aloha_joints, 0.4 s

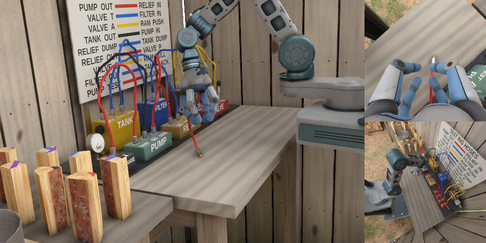R joints -6 -18 22 114 -32 53 35, 440 251 110, -33 20 -92, 93 26 -27, 33, tips 0 -26 157, 26 0 157, 0 26 157, -27 0 157. Torso joints 583. Base. Camera -335 1281 445, 62 -74 -26, -78 -63 -7
[-0.108, -0.322, 0.387, 1.987, -0.555, 0.922, 0.614, 0.21, 0.000, -0.026, 0.157, 0.026, 0.000, 0.157, 0.000, 0.026, 0.157, -0.027, 0.000, 0.157, 0.583, 0.000, 0.000, 0.000]

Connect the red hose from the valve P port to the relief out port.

[-0.146, -0.222, 0.582, 1.924, -0.721, 0.790, 0.767, 0.21, 0.000, -0.026, 0.157, 0.026, 0.000, 0.157, 0.000, 0.027, 0.157, -0.026, 0.000, 0.157, 0.583, 0.000, 0.000, 0.000]
